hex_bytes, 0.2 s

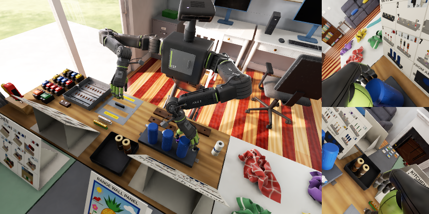R -184 624 695, -1 100 0, -21 0 -98, 52, tips 15 13 124, 21 80 126, 4 81 125, -12 81 122, -28 83 109. L 160 724 447, -1 100 0, -81 -1 58, 67, tips 15 -5 124, 21 -87 125, 4 -88 125, -13 -87 122, -27 -88 109. Base. Camera 891, 4 72 69, 100 -5 0

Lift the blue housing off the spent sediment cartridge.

8007FC7FE8008008007528008008008008008008008008008008008008008008007FB811802815805D9E4C68008008008008008008008008008008008007FB7F2800800800800
